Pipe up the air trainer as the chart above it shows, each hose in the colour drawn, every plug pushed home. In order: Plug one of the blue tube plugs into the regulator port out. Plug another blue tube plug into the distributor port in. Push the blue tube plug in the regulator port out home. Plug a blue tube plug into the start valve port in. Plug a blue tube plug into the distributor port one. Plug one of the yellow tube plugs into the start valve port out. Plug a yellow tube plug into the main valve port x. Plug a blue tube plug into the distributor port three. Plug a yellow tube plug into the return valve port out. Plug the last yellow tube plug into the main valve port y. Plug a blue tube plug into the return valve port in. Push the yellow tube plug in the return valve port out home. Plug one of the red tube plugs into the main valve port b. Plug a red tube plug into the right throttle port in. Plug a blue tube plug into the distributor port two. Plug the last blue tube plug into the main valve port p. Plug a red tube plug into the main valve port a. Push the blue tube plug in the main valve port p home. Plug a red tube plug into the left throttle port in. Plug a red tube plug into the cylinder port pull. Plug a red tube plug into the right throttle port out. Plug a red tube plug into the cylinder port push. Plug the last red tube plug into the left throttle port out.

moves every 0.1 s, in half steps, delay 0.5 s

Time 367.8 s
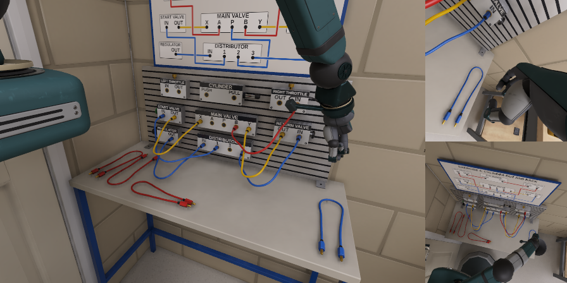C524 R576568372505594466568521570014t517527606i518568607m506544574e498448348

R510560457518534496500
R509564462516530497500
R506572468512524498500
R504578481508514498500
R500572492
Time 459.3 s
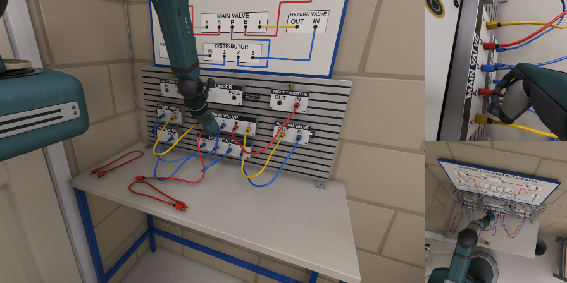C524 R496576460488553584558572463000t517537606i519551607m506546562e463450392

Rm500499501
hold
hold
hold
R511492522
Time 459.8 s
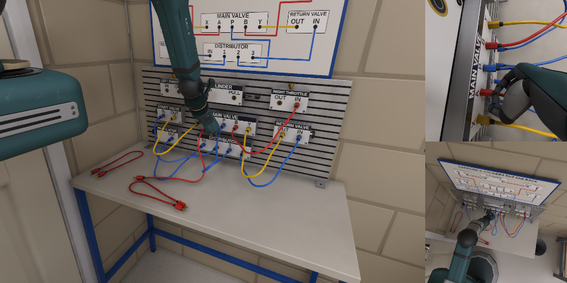C524 R496577461488553584558572463000t516538605i519550607m506546562e464451392

R508494519
R505494513
R502496508
R498496502t504518489
Rt503513493i503489491m500499503
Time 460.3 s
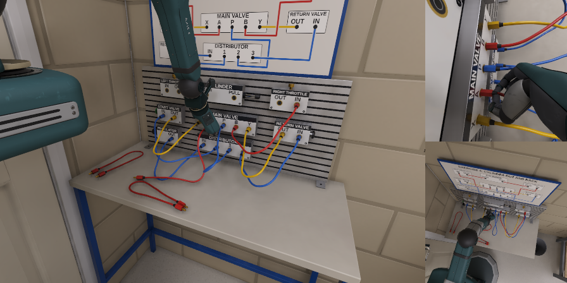C524 R496576461488553584558572463000t516538605i519550607m506545562e464451392

Rt502501500i500504498m500497505
Rt501492502i498514500m500499507
Rt501490503i498516501
Rt501490502i498514500m500500506
Rt502493501i499510501m500500505
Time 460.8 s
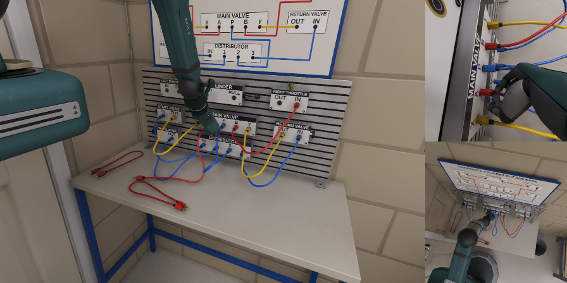C524 R496576460488553584559572463000t517539605i520549607m506545563e464450392

R498502500t501498499i499506500m499501509
R498502498t500501499m499501509
R494492491t500503499i500501500m499502508
R491484484i500499500
R487480478i500498500m500502504
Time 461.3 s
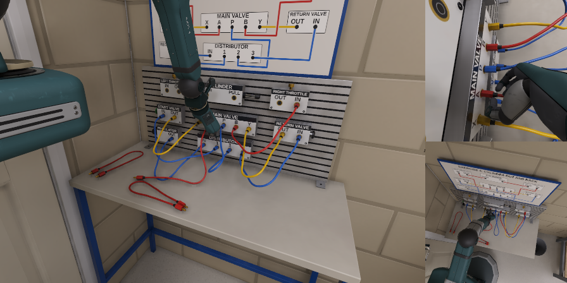C524 R496576461488552585559572464012t517528608i517566607m507543570e463450392

R487476476i500497500m500501503
R493476475500502500500i500496500m500499499
R499480474502504500500m500498497
R512486477504504499500i500497500
R522492479504506497500m500499498
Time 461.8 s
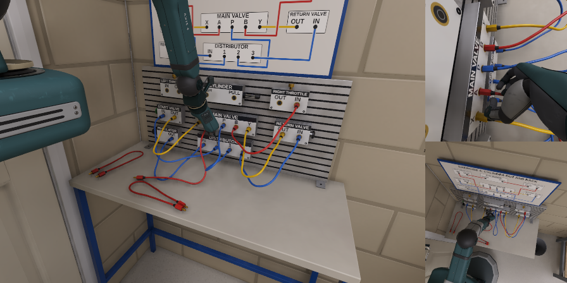C524 R495573458488552585559572464012t518530606i517569608m506544579e463446390

R529498482504506497500i500499500m500500498
R529502484504506497500
R531502484504506497500
R532502486504506497500m500501499
R529506492504506497500
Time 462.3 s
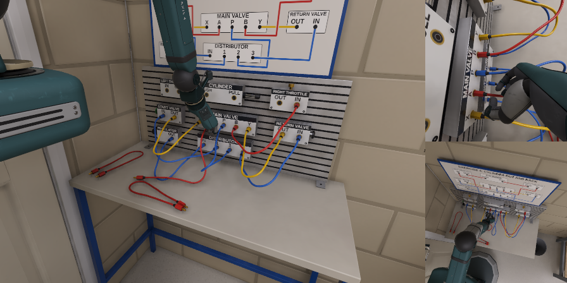C524 R495569452491551586558573463008t518530606i518565608m506543577e462442387

R526512499
R518516509502502500500
R511516516
R508516519
R506516519500498500500
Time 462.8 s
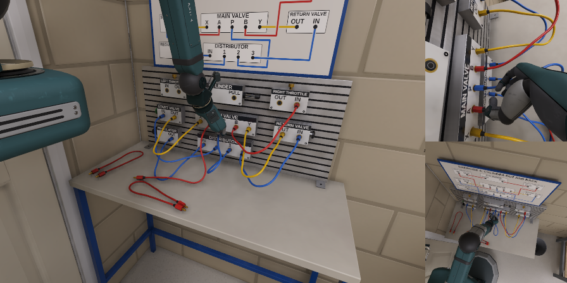C524 R503569448497548588558572462008t518530606i518564608m506543575e466442385

R504516522
R504516520500498500500
hold
R503504505
hold
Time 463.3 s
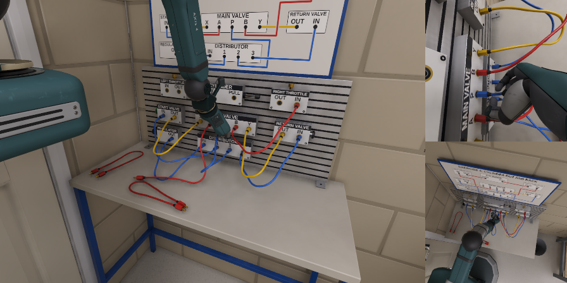C524 R507573452498547588558573463009t518530606i518564608m506544575e469448387

hold
R501500504
hold
hold
hold
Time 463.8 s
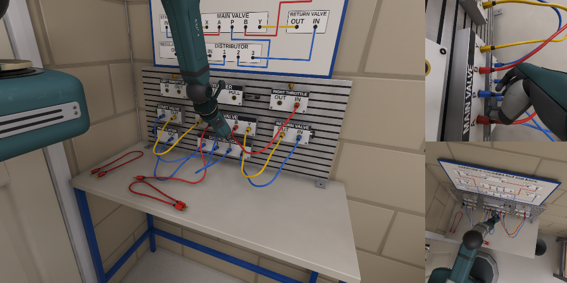C524 R507575454497547588558572463008t518530606i518564608m506543574e469451388

R503500505
R505502507t500505500i501495500
R505502507
Ri501495500m500500501
Rt500498500i500495500
Ri500495500
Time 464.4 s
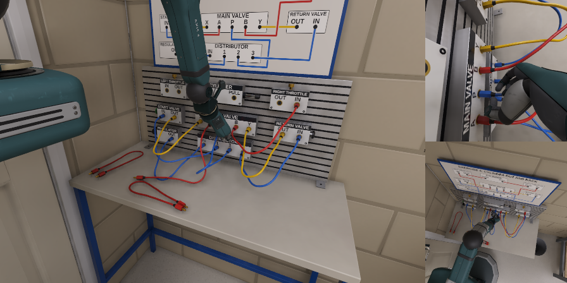C524 R507575454497547588558572463008t518530606i518564608m506544574e469451388

Ri500495500
Ri501495500
Rt500503499i500498499
Rt501510496i502492495m500500499
Rt502518491i503485489m500500497
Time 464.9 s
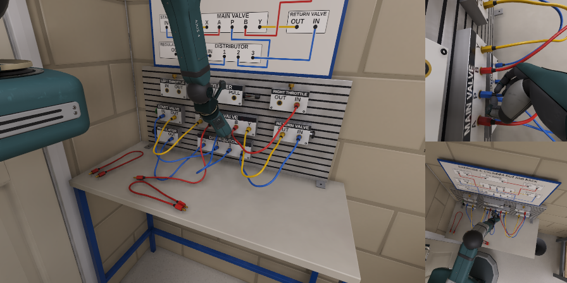C524 R508576455497547588558572463003t518531607i518557608m506543573e469451389

Rt503522487i505480484m500500497
R504498507i504479484m500500497
R506498511t503522486m500500497
R507498515m500500497
R509498516i505478484m500500497
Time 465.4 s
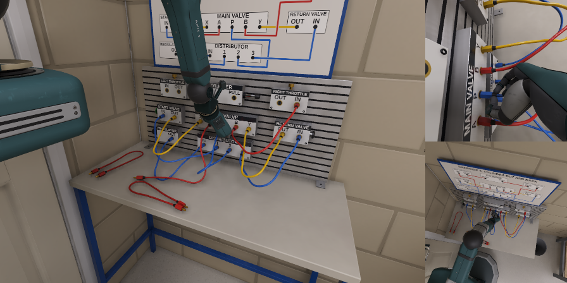C524 R508576455497547588558572463002t518533607i519556609m506543571e469451389

R512500518
R512500518m500500497
hold
hold
R507500513m500501499
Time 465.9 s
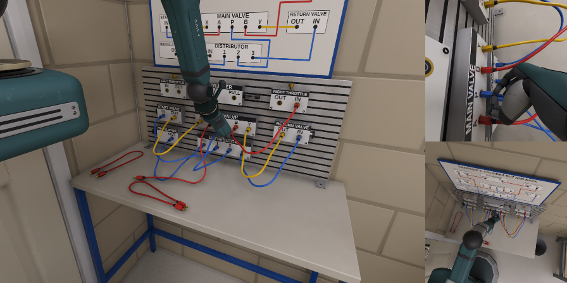C524 R508575455497547588558572463001t517534607i518556609m506544566e469451389

R504500507t504521487m500501499
Rt504516491i504484488m500500502
R504500507t502505497i501497495m500499505
Rt502497501i500506498m500499507
Rt501496501i499508498m500499505
Rt502496501i499508500m500500504
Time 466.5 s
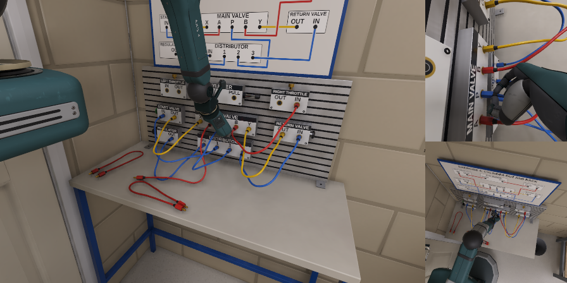C524 R508575456497547588558572463001t516534607i518556609m506545563e469451389

Rt501498499m500500505
Rt500500499m500500509
R500498502i500501500m500500509
R499486494m499501508
R495472485498498498500t500498500i500502500
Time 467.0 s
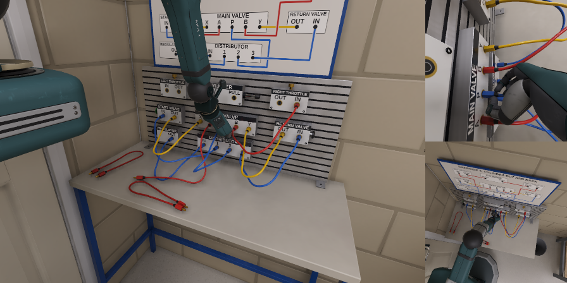C524 R508575456497547588558573463007t517531607i518563607m506544569e469451389

R485458474494494499500m499501504
R475450464492492500500t500497500i500503500m500501501
R470444461489490498500i500501500m500501497
R470448463489490498500i500499500
R482466479492492500500m500500497
